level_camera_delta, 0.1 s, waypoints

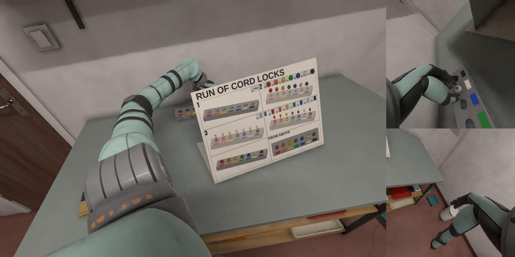R 405 236 -83, 0 100 0, 88 0 47, 81, tips 13 -10 103, 18 89 104, 3 90 105. L 38 458 670, -1 100 0, -94 -1 -34, 20, tips 12 -24 104, 20 -56 105, 6 -56 105. Base. Head 62 39. Camera 514, -9 68 73, 99 13 0

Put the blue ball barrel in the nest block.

R499500500500500500500t500500500i500500500 L485491487500499499499t500500500i500500500m500500500 B500500500 E500500
